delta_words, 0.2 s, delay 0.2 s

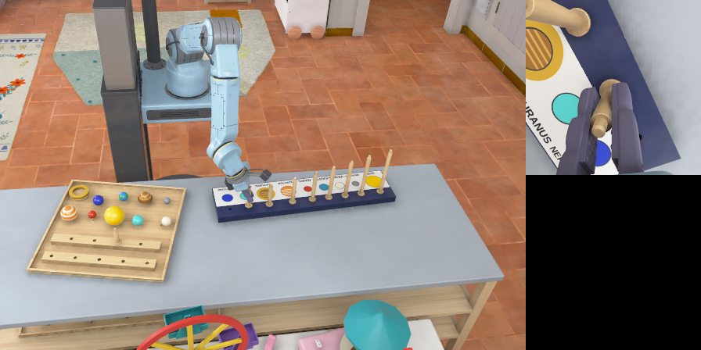R 15 1127 1204, 42 91 -2, -5 0 -100, 11. Camera 1199, 3 65 76, 100 -5 0

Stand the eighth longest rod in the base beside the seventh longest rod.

R right 1 down 10 away 1 tipaway 0 close 11
